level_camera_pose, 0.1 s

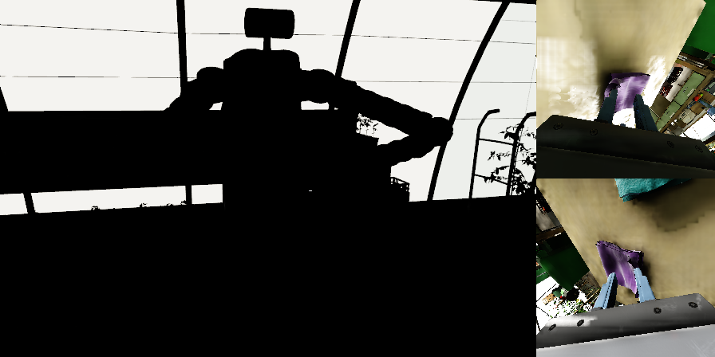R 157 421 1113, 28 76 -58, -11 63 77, 30. L 245 414 1121, -10 75 -65, 12 -64 -76, 30. Base. Camera 1282, 0 23 97, 100 -1 0
R539605528528576442489563577030 L561604530490575435512436424030 B500500500

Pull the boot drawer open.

R535601528521581445497556583030 L560600533493577437513438423030
